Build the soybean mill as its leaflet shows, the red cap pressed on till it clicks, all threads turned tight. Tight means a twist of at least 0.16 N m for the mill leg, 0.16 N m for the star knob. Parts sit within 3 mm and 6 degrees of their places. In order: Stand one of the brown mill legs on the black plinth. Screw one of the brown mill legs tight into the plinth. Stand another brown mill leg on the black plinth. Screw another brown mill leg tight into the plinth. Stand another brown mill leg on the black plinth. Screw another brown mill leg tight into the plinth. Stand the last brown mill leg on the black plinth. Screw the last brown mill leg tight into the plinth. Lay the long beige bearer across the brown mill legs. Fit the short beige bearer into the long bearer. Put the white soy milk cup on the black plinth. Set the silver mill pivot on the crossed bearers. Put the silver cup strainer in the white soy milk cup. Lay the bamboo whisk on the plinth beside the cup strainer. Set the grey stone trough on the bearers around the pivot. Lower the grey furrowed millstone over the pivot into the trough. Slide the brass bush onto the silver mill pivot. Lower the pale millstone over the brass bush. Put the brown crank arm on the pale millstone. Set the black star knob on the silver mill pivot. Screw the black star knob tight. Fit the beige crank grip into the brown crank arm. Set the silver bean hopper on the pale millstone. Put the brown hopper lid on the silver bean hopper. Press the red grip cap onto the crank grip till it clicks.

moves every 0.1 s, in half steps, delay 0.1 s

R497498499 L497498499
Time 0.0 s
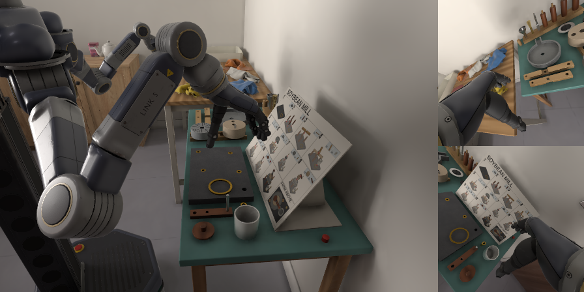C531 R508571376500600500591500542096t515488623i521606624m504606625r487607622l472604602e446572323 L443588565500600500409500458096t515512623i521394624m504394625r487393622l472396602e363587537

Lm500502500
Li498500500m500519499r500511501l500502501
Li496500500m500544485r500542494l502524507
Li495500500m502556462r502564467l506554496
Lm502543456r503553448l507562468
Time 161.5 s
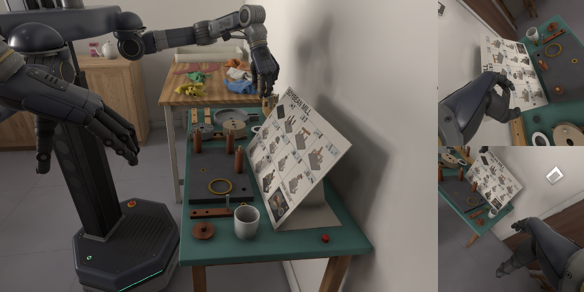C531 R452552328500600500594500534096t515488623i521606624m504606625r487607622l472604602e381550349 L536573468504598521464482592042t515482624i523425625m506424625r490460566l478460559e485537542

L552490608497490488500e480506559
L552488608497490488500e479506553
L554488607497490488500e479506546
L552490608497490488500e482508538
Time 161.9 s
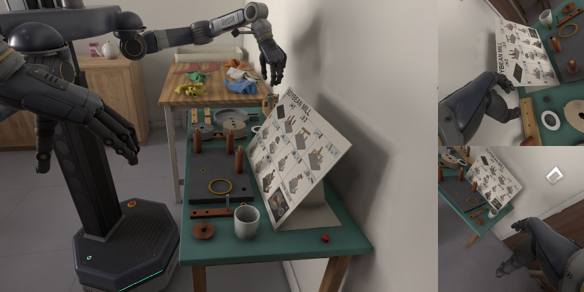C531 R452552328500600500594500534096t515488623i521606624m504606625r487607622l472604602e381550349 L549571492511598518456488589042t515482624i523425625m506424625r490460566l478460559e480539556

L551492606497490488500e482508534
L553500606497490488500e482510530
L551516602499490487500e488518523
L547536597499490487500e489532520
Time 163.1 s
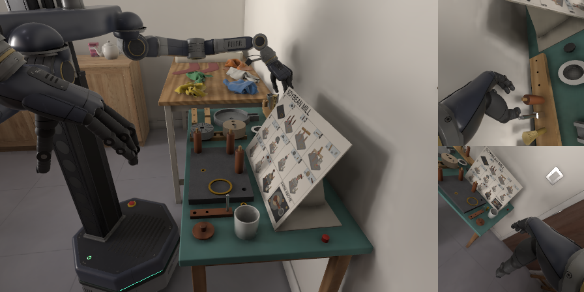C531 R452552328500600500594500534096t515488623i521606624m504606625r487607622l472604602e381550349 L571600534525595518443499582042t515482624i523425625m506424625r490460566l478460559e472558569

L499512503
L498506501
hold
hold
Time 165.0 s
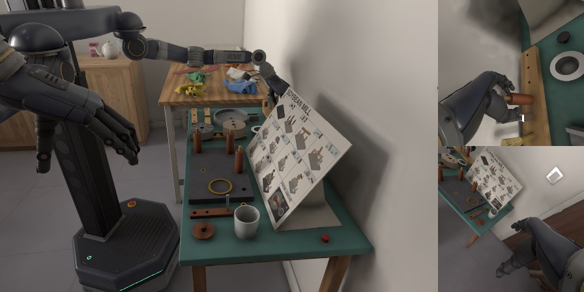C531 R452552328500600500594500534096t515488623i521606624m504606625r487607622l472604602e381550349 L571615534525595517443500582041t515481624i523425625m506425625r490460566l478460559e471567568

Lt500496500i500501500m500504500
Lt500496499i500502499m500501499
Lt501489497i499505498m500503498r500500497l501500498
L498496501t501484496i499509498m500507497
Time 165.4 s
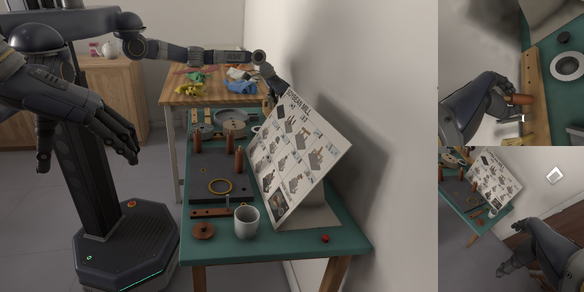C531 R452552328500600500594500534096t515488623i521606624m504606625r487607622l472604602e381550349 L571615534525595517443500582027t515474624i524432625m506433626r490460566l478460559e471567568

L498478501t501486496r500500497l501499497e503482503
L496454500t501486496i499509498m500508497r500500497
L487432490t502485496r500500497l500500498
L476416476r500500497l500500498
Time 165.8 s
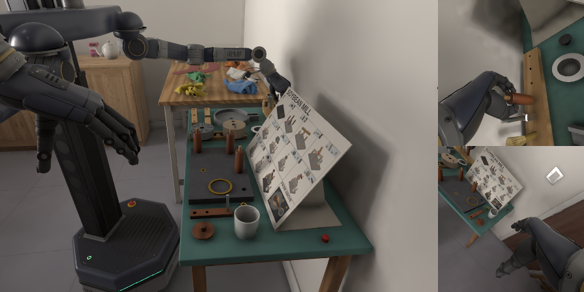C531 R452552328500600500594500534096t515488623i521606624m504606625r487607622l472604602e381550349 L571612534525595517443500582023t515472624i524433625m506434625r490460563l479460556e471564569

L458418453i499509498r500500497l500500498
L440430432e490462522
L430446419r500499497l500499498
L425460413
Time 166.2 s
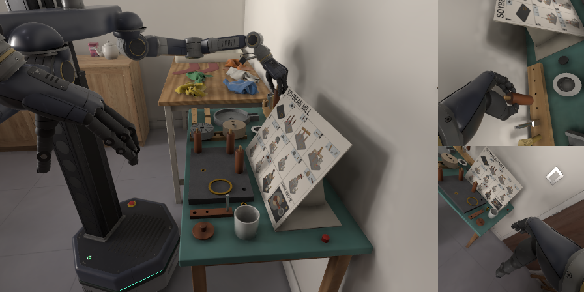C531 R452552328500600500594500534096t515488623i521606624m504606625r487607622l472604602e381551349 L564595526525595517443500582023t515472624i524434625m507434625r491460559l479460554e469556574

L421472410e501480502
L419478411r499499499l500499498e507478495
L419480411e512478488
L420482408e518478481
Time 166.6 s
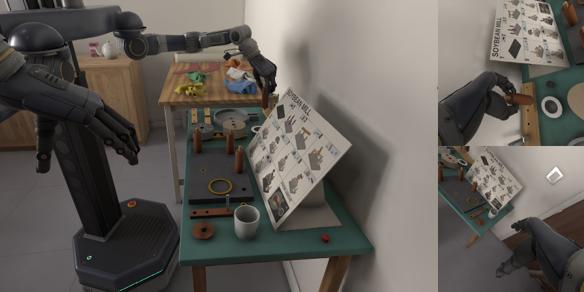C531 R452552328500600500594500534096t515488623i521606624m504606625r487607622l472604602e381550349 L545586504526595518443500582023t515472624i524434625m507434625r490459557l478459552e468551575

L420482408r500498499e525476472
L420482408e531474460
L419482411500502500500e533472451
L419480411
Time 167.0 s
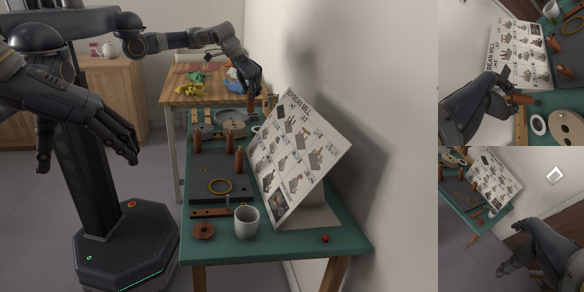C531 R452552328500600500594500534096t515488623i521606624m504606625r487607622l472604602e381551349 L528583483525595517443500582023t515472624i524434625m507434625r490457556l478458551e474546569

L421480410
L421482410
L419486409e534470413
L419490409e529470402
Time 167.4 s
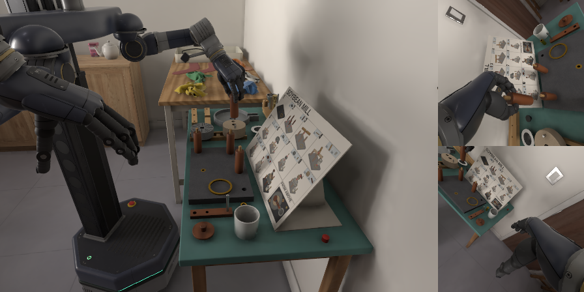C531 R452552328500600500594500534096t515488623i521606624m504606625r487607622l472604602e382551349 L510579463526595517444500583023t515472624i524434625m507434625r490457556l478458551e481540554

L422508412e523484398
L426534417e518506401
L437562431e511524410
L451584447e506536430
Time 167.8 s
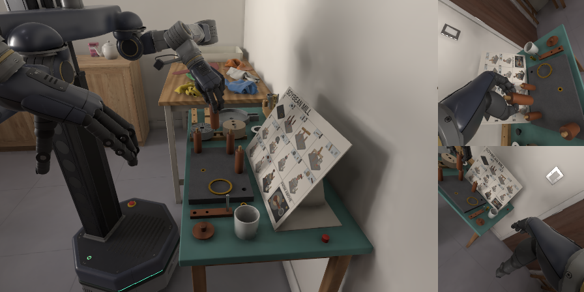C531 R452553328500600500594500534096t515488623i521606624m504606625r487607622l472604602e381550349 L493581443526595518444500583023t515472624i524434625m507434625r490457556l478458551e487537532

L468590466e502546451
L481584482498502501500e501544473
L489570494
L494554501
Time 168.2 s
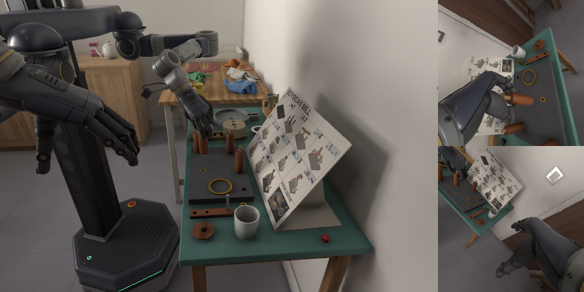C531 R452552328500600500594500534096t515488623i521606624m504606625r487607622l472604602e381550349 L486600434526595518444500583023t515472624i524434625m507434625r490457556l478458551e487545521

L496536502
L498522501
L499512503
L499506503
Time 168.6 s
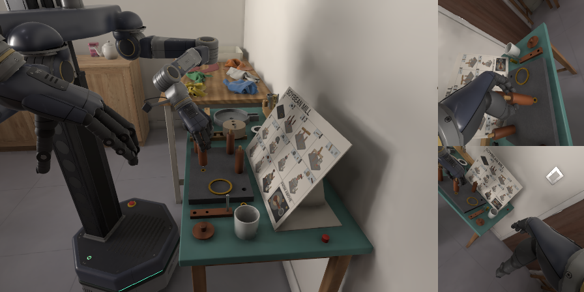C531 R452552328500600500594500534096t515488623i521606624m504606625r487607622l472604602e381550349 L485609433525595517445500583023t515472624i524434625m507434625r490457556l478458551e487551520

L499502503
hold
hold
L500502504498500501500
L502504504495500504500t503485496i498509497m499507498
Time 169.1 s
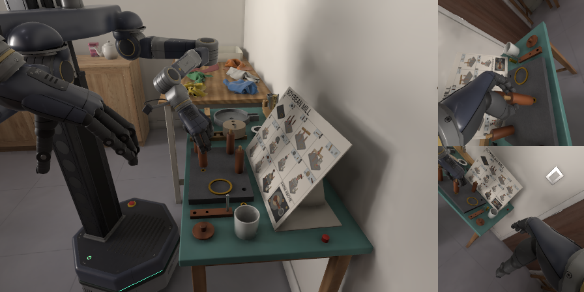C531 R452552328500600500594500534096t515488623i521606624m504606625r487607622l472604602e381550349 L485611433525595517445500583023t515472624i524434625m507434625r490457556l478458551e487552520

L502506504494500507500
L502506504496500506500
L500506504
L499506503498500501500e500498500
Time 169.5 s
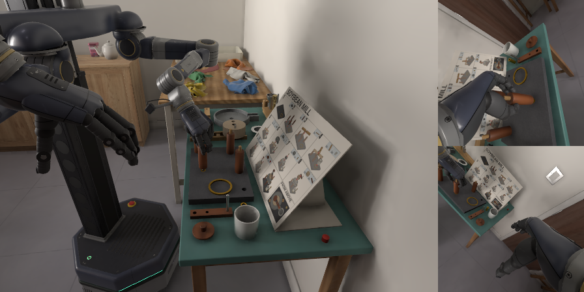C531 R452552328500600500594500534096t515488623i521606624m504606625r487607622l472604602e381550349 L486612434522597514445500583023t516472624i523434625m506435625r490457556l478458551e487554523

L499506503
L497508503
hold
L499508503t502484496m500505499
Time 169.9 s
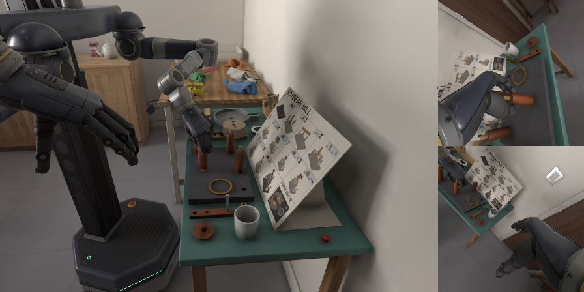C531 R452552328500600500594500534096t515488623i521606624m504606625r487607622l472604602e381550349 L485613434522597513445501583023t516472624i523434625m506435625r490457556l478458551e487553523

hold
hold
hold
L497504503
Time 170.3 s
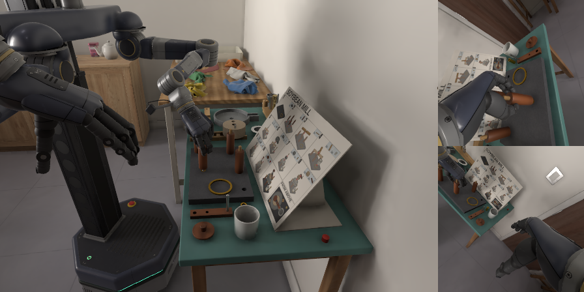C531 R452552328500600500594500534096t515488623i521606624m504606625r487607622l472604602e381550349 L486613434522597513445501583023t515472624i523434625m506435625r490457556l478458551e487553523

L497500503
L499498503
L499498503
L499496503
hold
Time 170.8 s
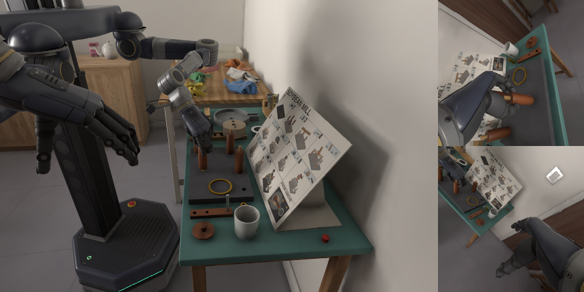C531 R452552328500600500594500534096t515488623i521606624m504606625r487607622l472604602e381550349 L485613434521597513445501583023t515472624i523434625m506435626r490457556l478458551e487553523

hold
hold
Lt501485496m500506498
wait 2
L497498503502500499500
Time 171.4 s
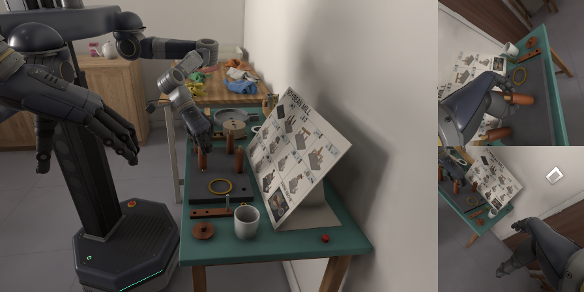C531 R452552328500600500594500534096t515488623i521606624m504606625r487607622l472604602e381550349 L485612434521597513445501583023t515472624i523434625m506435626r490457556l478458551e487553523

L497496503503500497500
L499500503503500497500
L498504501
L498506501
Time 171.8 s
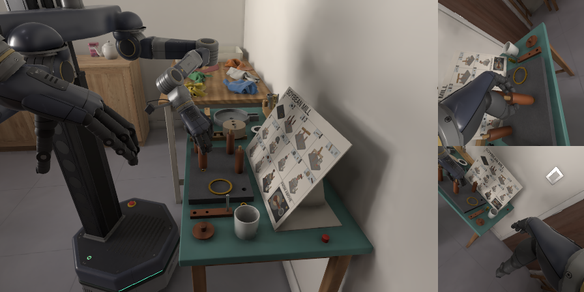C531 R452552328500600500594500534096t515488623i521606624m504606625r487607622l472604602e381550349 L485612434523596515445500583023t515472624i523434625m506435626r490457556l478458551e487553522

L499506503
hold
L499500503
hold
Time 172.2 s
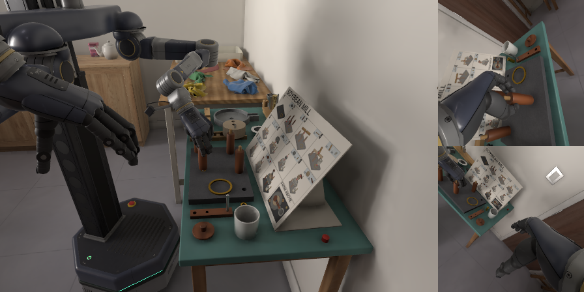C531 R452552328500600500594500534096t515488623i521606624m504606625r487607622l472604602e381550349 L485614434523596515445500583023t515472624i523434625m506435626r490457556l478458551e487553522

hold
L499500503500518500500
L498500505500540500500t500485496e501490537
L498500505500558500500
L498502505500572500500e499470557
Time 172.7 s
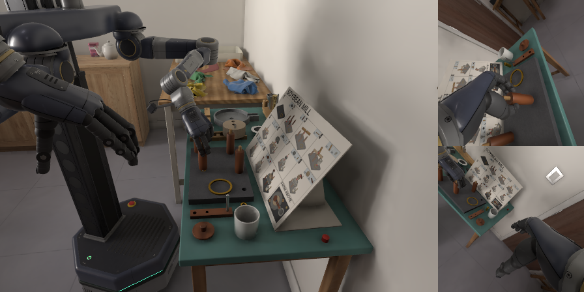C531 R452552328500600500594500534096t515488623i521606624m504606625r487607622l472604602e381550349 L485614434526596511463499593023t515472624i523434625m506435626r490457556l478458551e487552526

L499502507501576502500e499454546
L499500507501568502500
L501500506498560501500
L502500505498558501500
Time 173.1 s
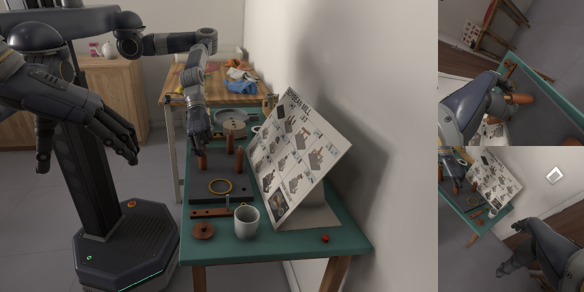C531 R452552328500600500594500534096t515488623i521606624m504606625r487607622l472604602e381550349 L485614434527596497515499599023t515472624i523434625m506434626r490457556l478458551e487545535

L502500505500558500500
L502500504500562500500e498548501
L502500504498566501500
L502500504499568503500e500544474
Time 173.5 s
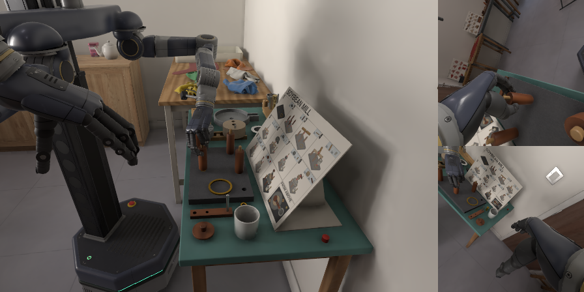C531 R452552328500600500594500534096t515488623i521606624m504606625r487607622l472604602e381550349 L486614434523596485557499582023t515472624i523433625m506434626r490457556l478458551e486551538

L502502504501580502500
L503502503502600499500e503524411
L503502503502612499500
L503502503500614500500e493488365
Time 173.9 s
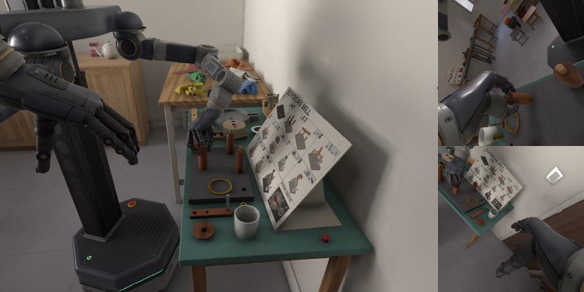C531 R452552328500600500594500534096t515488623i521606624m504606625r487607622l472604602e381550349 L486614434511596475592499539023t515472624i523433625m506434626r490457556l478458551e487559527

L503502501500616500500
L502502499502616499500
L500500500502584499500
L498500501502538499500
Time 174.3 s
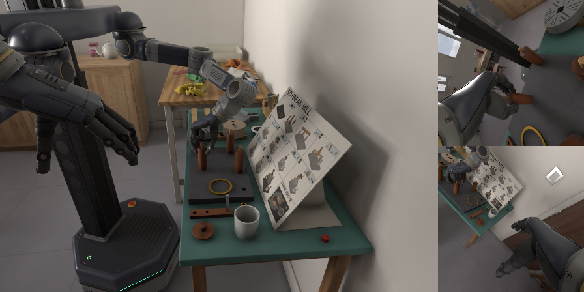C531 R452552328500600500594500534096t515488623i521606624m504606625r487607622l472604602e381550349 L486614434486596475586499448023t515471624i523433625m506434626r490457556l478458551e482556499

hold
hold
L497500503502500499500t500486496i499509498m500507497
L497500503502498499500t500493498i500504499m500503499e498496496
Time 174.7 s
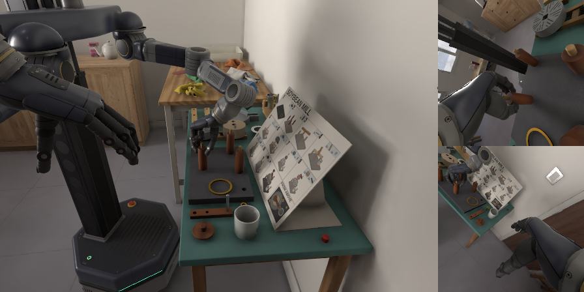C531 R452552328500600500594500534096t515488623i521606624m504606625r487607622l472604602e381550349 L486614434484596477581499441023t515471624i523433625m506434626r490457556l478458551e480555493

L497500503502492499500t501500500i500499500m500499500e502494504
L497500503501474497500t500501500i500498500m500498500
L495500504500452496500t500502500i500497500m500497500
L495500504501422493500t500503500i500497500m500497500e530512589
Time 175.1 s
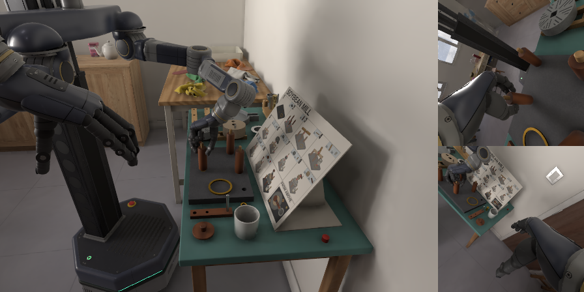C531 R452553328500600500594500534096t515488623i521606624m504606625r487607622l472604602e381550349 L486614434489597476588499453026t515473624i524431625m506433626r490457556l478458551e481554495

L495498502503398492500
L493496503506390493500e520502609
L492496501507388495500i500501500m500498500r500501502l500501501e511490595
L493496499505394498500t501501500i500501500m500499500r500502506l501502505e505482576
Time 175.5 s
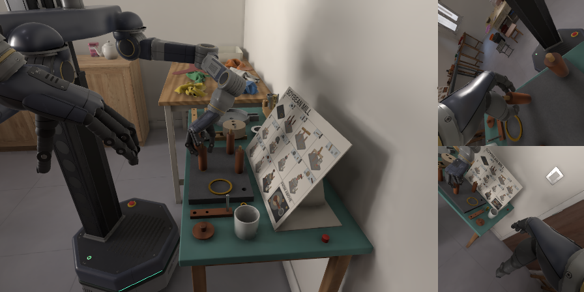C531 R452552328500600500594500534096t515488623i521606624m504606625r487607622l472604602e381550349 L486614434512597481596493526031t514476624i524429625m506430626r490457556l478458551e487556518

L495496498506400499500r500501504l500502504e503458556
L497498499506406499500r500503505l501502506e503438527
L499500498505414502500t500501500r500502504
L499498498505420502500l501501504e497428488
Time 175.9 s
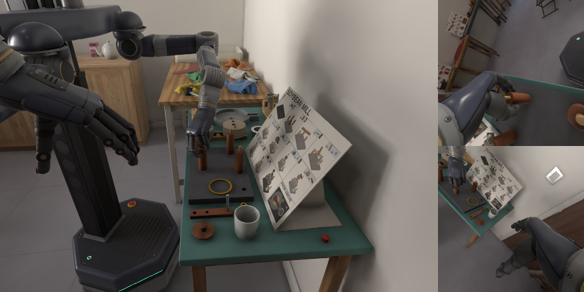C531 R452552328500600500594500534096t515488623i521606624m504606625r487607622l472604602e381550349 L486614434520598498560489579032t515476624i524430625m506429626r490459561l478460555e488547530

L499498498505422502500i500499500r500500502
L497498499503424503500r500500502e488424464
L498498501504424505500r500499501
L500498500502422505500r500499501e492470462
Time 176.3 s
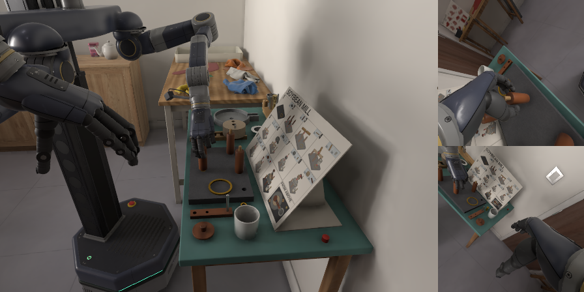C531 R452552328500600500594500534096t515488623i521606624m504606625r487607622l472604602e381550349 L486614434514598514498486599033t515477624i524429625m506429626r490461565l479461559e486531525

L500498500502418505500r500499501e504520474
L503498501503412507500e507536475
L503500503501402508500
L503500501500392509500e494504446
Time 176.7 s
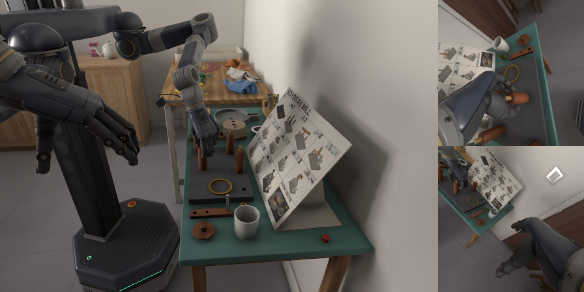C531 R452552328500600500594500534096t515488623i521606624m504606625r487607622l472604602e381551349 L485614434500598520448482583033t515477624i524429625m506429626r490460566l479461559e486531519

L501498502498388510500
L502498504497388508500e490506448
L501500506495388509500
L500500509494388507500e491514460
